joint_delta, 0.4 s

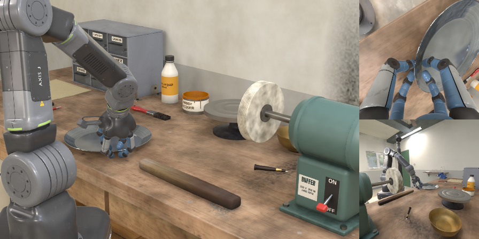R joints 32 -10 95 130 -133 -38 147, 127 417 20, -13 42 -90, 49 81 31, 22, tips 0 -18 145, 19 0 146, 0 20 146, -19 0 146. Camera 322 -1141 632, -1 95 -32, 100 1 0

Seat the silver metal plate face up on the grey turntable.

R519495522498508501496499t500498501i495500500m500495500r504500500
